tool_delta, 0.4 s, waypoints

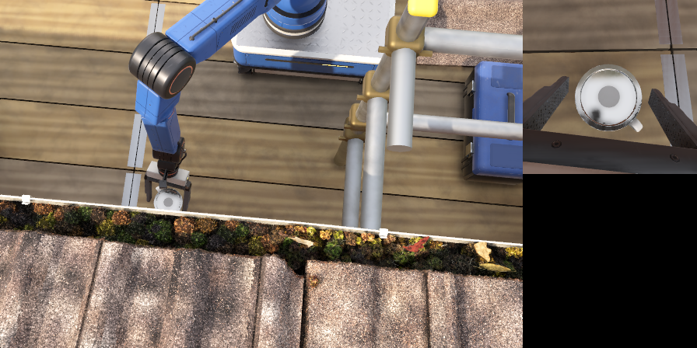R -325 2045 355, -13 87 -47, -96 0 27, 118. Camera 2141, 0 98 22, 100 0 0

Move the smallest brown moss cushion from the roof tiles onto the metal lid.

R508500487500500500501
